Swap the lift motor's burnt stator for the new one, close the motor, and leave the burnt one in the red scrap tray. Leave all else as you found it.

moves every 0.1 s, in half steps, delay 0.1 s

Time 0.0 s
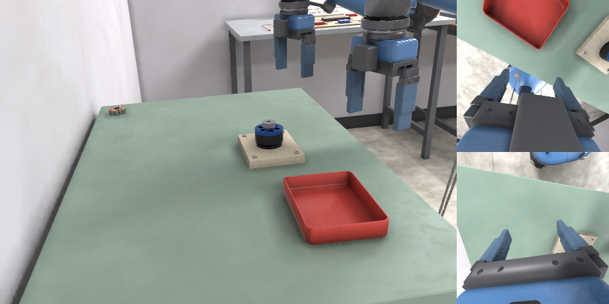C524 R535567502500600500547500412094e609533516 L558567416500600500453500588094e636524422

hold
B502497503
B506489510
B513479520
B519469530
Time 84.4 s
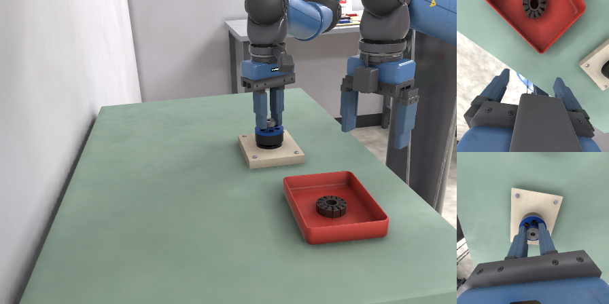C524 R516581454500600500404500471025e553536523 L558575417499600500437500578094e628535451

R500500500500522500500
hold
hold
hold
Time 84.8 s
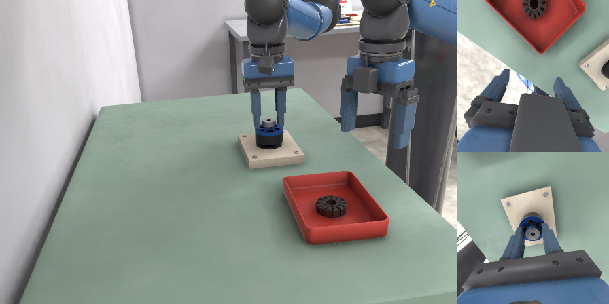C524 R516581454500600500401500490037e553536523 L558575417500600500437500578094e628535451

hold
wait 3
R500500500500454500500
R500498500500408500500
R502498500500392500500
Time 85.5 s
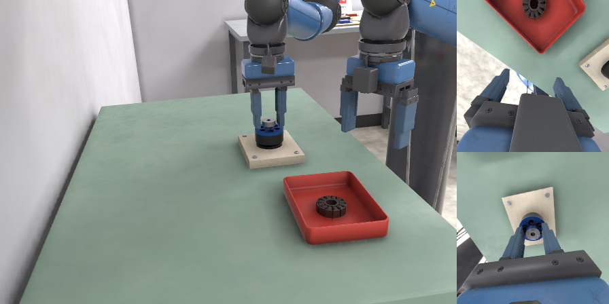C524 R516581454500600500403500476037e553536523 L558575417500600500437500578094e628535451

R502500500500390500500
R500500502500390500500
R500500502500390500500
R500500500500390500500
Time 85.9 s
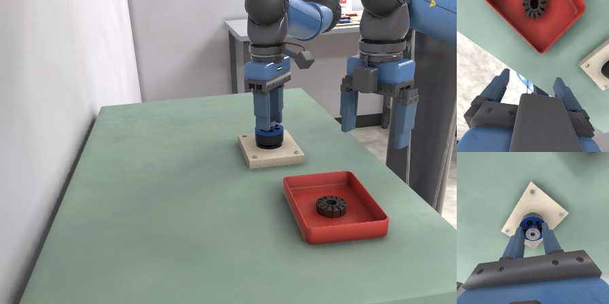C524 R516581454500600500461500408037e553536524 L558575417500600500437500578094e628535451

R500500500500390500500
R500498500500390500500
R500498500500390500500
R500500500500388500500
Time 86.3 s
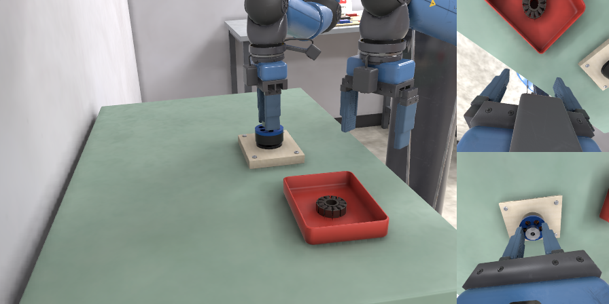C524 R517581454500600500532500405037e553536524 L558575417500600500437500578094e628535451

R500500500500388500500
R500500500500390500500
R500500500500390500500
R500500500500390500500
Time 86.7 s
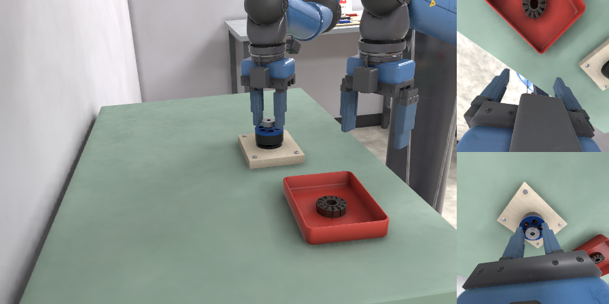C524 R516581454501600500596500470037e553536523 L558575417500600500437500578094e628535451

R500498500500390500500
R500498500500390502500
R500500500500390502500
R500500500500390500500
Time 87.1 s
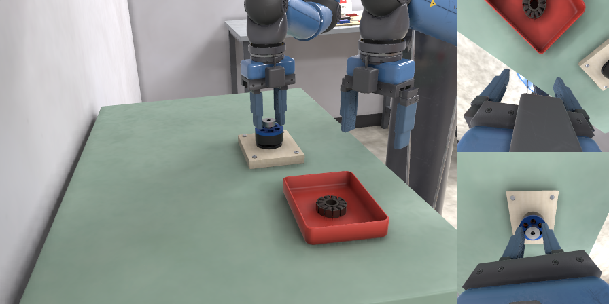C524 R516581454500600500586500551037e553536523 L558575417500600500437500578094e628535451

R500500500500390500500
R500500500500390500500
R500500500500390500500
R500498500500390500500
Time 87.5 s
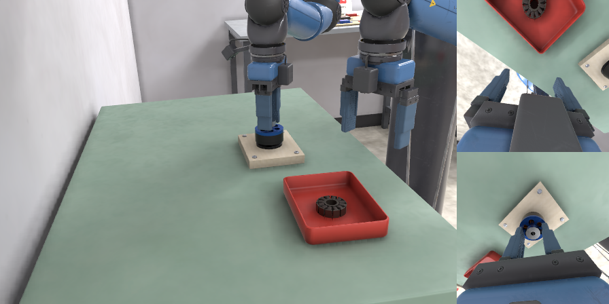C524 R516581454500600500520500598037e553536523 L558575417500600500437500578094e628535451

R500498500500390500500
R500500500500390500500
R500500500500396500500
R500500500500436500500
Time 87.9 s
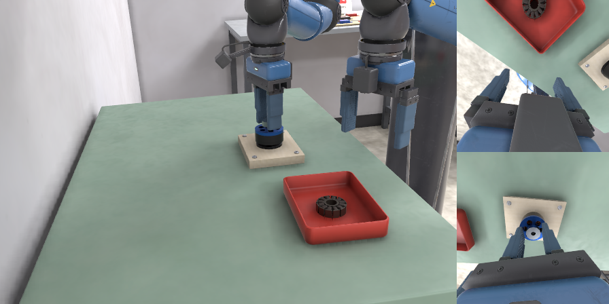C524 R516581454500600500441500581037e553536523 L558575417500600500437500578094e628535451

R500500500500478500500
hold
R502498502500500500463
hold
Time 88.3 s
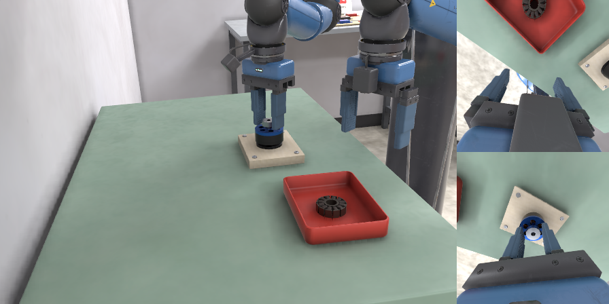C524 R516581454500600500427500568037e553536523 L558575417500600500437500578094e628535451

R500500500
hold
hold
hold
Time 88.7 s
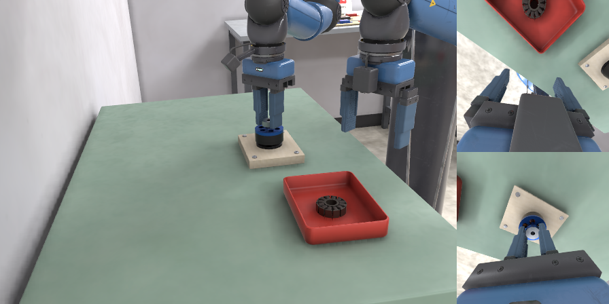C524 R516581454500600500427500568026e553536523 L558575417500600500437500578094e628535451

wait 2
R500500498500546500500
R500500498500594500500
R500500498498610500500
R500500500500610500500
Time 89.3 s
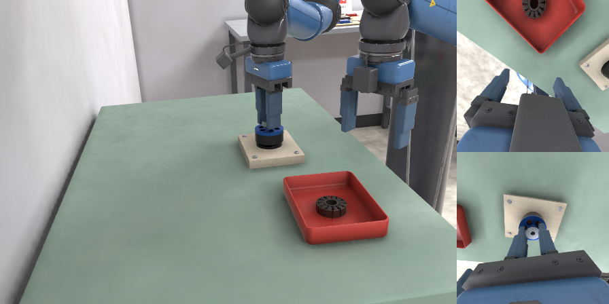C524 R516581454500600500474500596026e553536523 L558575417500600500437500578094e628535451

R500500500500610500500
R500500500500610500500
R500500500500612500500
R500500500500610500500
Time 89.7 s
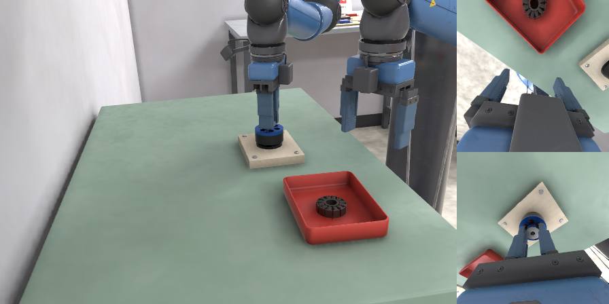C524 R516581454500600500554500584026e553536523 L558575417500600500437500578094e628535451

R500500500500610500500
R500500500500612500500
R500500500500610500500
R500500500500610500500
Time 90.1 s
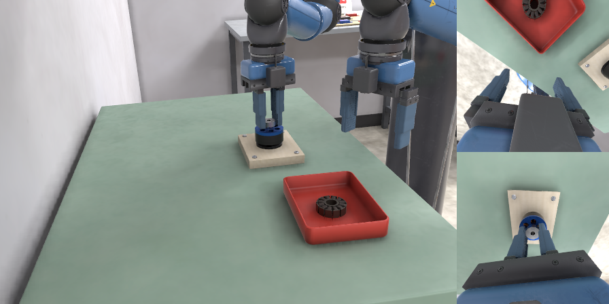C524 R516581454500600500599500516026e553536523 L558575417500600500437500578094e628535451

R500500500500610500500
R502500500500610500500
R502500500500610500500
R502500500500610500500
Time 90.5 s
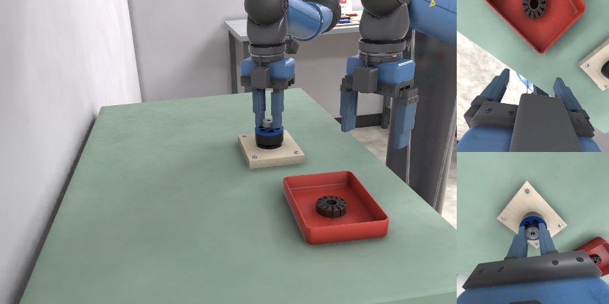C524 R516581454500600500579500438026e553536523 L558575417500600500437500578094e628535451

R502500500500610500500
R502500500500610500500
R502500500500610500500
R502500500500610500500
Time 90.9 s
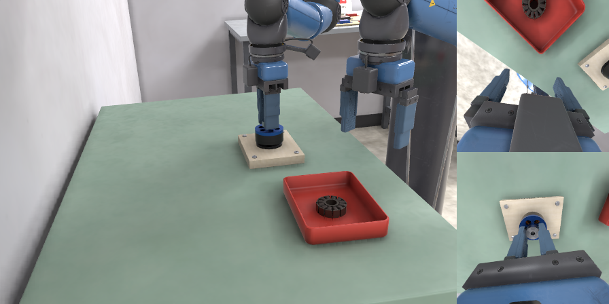C524 R516581454500600500507500400026e553536524 L558575417500600500437500578094e628535451

R502500500500612500500
R502500500498610500500
R502500498498610500500
R502500498500610500500
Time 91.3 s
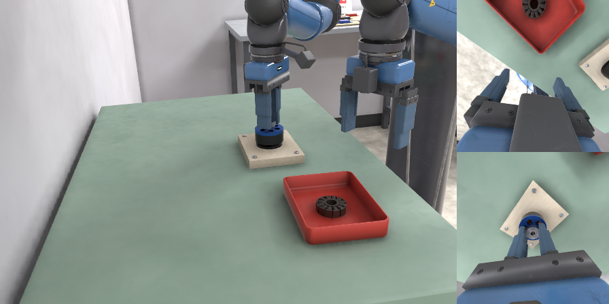C524 R516581454500600500431500428026e553536524 L558575417500600500437500578094e628535451

R502500498500610500500
R502500498498602500511
R502500498498564500500
R500500498500524500500
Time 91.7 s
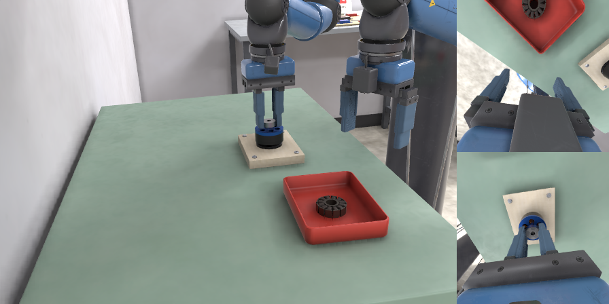C524 R516581454500600500401500488026e553536524 L558575417500600500437500578094e628535451

hold
hold
hold
hold
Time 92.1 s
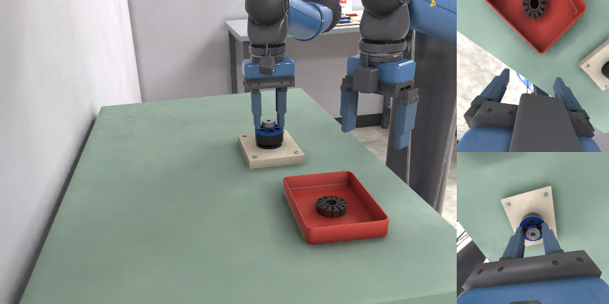C524 R516582454500600500400500490037e553536523 L558575417500600500437500578094e628535451

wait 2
R502500500500454500500
R502500500500406500500
R500500500500390500500
R500500500500390500500
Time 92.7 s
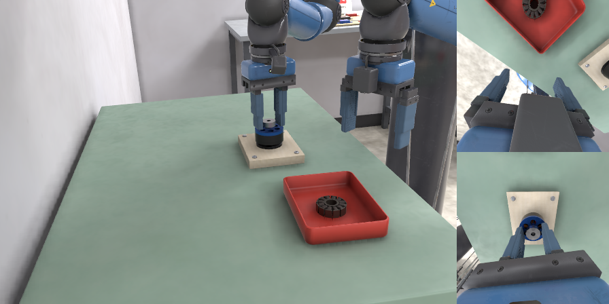C524 R517582454500600500415500448037e553536524 L558575417500600500437500578094e628535451

R500500500500390500500
R500498502500390500500
R500498502500390500500
R500500500500390500500
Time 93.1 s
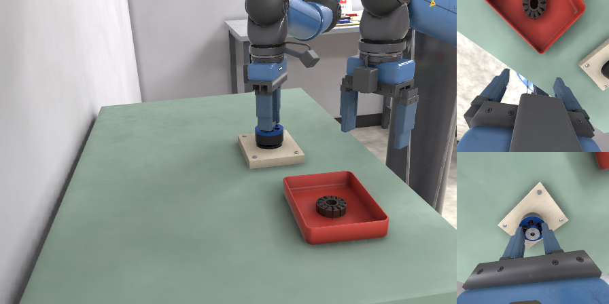C524 R516582454500600500481500402037e553536524 L558575417500600500437500578094e628535451

R500500500500390500500
R500500500500390500500
R500500500502390500500
R500500500502390500500
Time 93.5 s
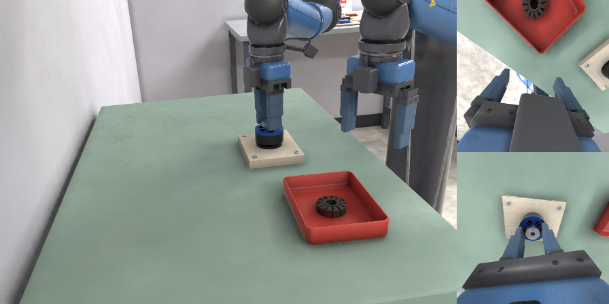C524 R516582454500600500560500420037e553536523 L558575417500600500437500578094e628535451

R500498500500390500500
R500498500500390500500
R500500500500390500500
R500500500500390500500
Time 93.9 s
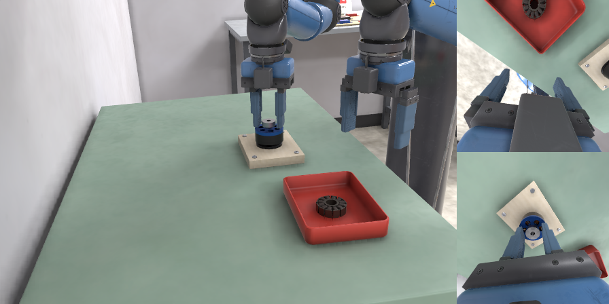C524 R516582454500600500600500491037e553536523 L558575417500600500437500578094e628535451

R500500500500390500500
R500500500500390500500
R500500500500390500500
R500498500500390500500
